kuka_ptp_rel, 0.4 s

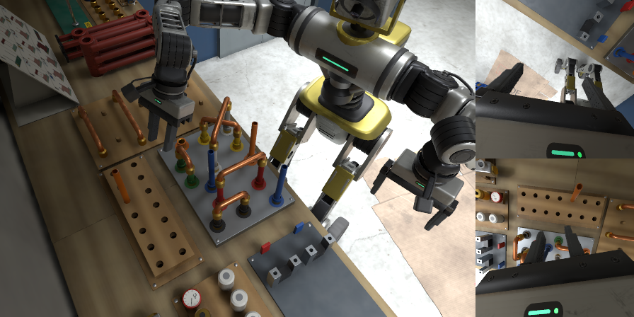R joints 103 36 -81 88 -95 93 48, 544 -165 1052, 35 3 -94, 7 -100 -1, 36. L joints 111 75 -81 122 -69 111 -129, 320 310 1043, 0 0 -100, 0 -100 0, 110. Torso joints 352. Base. Camera 827 283 1682, -46 -37 -81, -66 75 4

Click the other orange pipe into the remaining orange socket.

R: PTP_REL {A1 -3.56, A2 -2.03, A3 -1.06, A4 -16.49, A5 -3.73, A6 -7.27, A7 -14.31}
